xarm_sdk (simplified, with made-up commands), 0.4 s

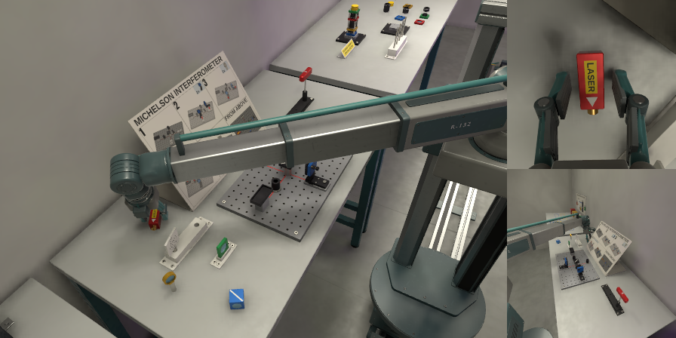R 583 -738 28, -24 -16 -96, -57 82 0, 45. Base. Camera 988 -131 800, -61 -41 -68, -51 86 -6
arm.set_servo_cartesian([582.8, -738.1, 28.3, -180.0, -16.8, -145.3])
arm.set_gripper_position(395)
base.move(0.0, 0.0, 0.0)

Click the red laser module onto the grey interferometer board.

arm.set_servo_cartesian([583.1, -738.8, 26.9, -179.9, -16.7, -145.3])
arm.set_gripper_position(40)
